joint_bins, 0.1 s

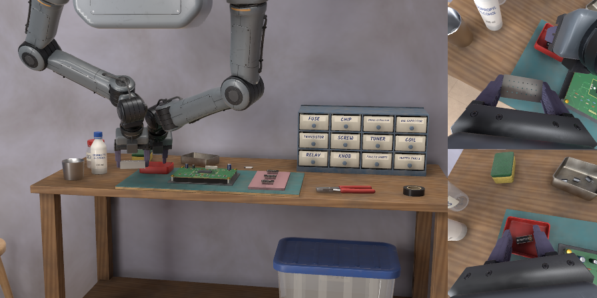R joints 17 1 -69 70 20 -48 -147, 451 119 814, 59 23 -78, 36 -93 0, 45. L joints 42 34 -107 111 -43 -83 -18, 292 146 835, 50 17 -85, 32 -95 0, 75. Torso joints 560. Base. Camera -1628 -505 1260, 97 18 -19, 19 -98 0

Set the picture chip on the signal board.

126 137 129 145 130 117 127 130 128 128 128 128 128 128 128 177 128 128 128 128
